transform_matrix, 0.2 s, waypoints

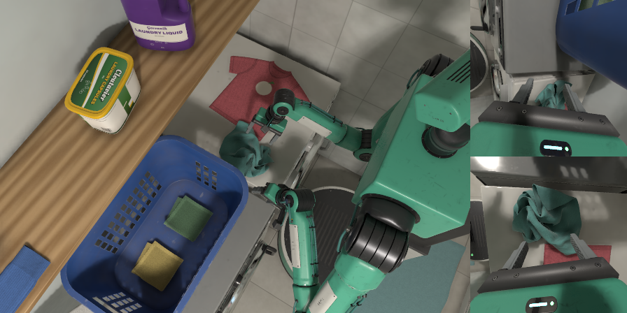R 505 -40 103, 22 32 -92, 96 10 26, 89. L 386 168 115, 58 -1 -82, 82 -1 58, 63. Base. Camera 279 513 1403, 19 -31 -93, -87 -49 -2
right matrix: -0.171 0.961 0.215 0.505 0.942 0.096 0.321 -0.040 0.288 0.258 -0.922 0.103; gripper: 0.089
left matrix: 0.017 0.816 0.578 0.386 1.000 -0.011 -0.014 0.168 -0.005 0.579 -0.816 0.115; gripper: 0.063
base: 0.000 0.000 0.000

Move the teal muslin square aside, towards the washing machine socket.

right matrix: -0.119 0.983 0.137 0.502 0.943 0.068 0.327 -0.021 0.312 0.168 -0.935 0.093; gripper: 0.086
left matrix: 0.017 0.815 0.579 0.386 1.000 -0.011 -0.014 0.168 -0.006 0.579 -0.815 0.116
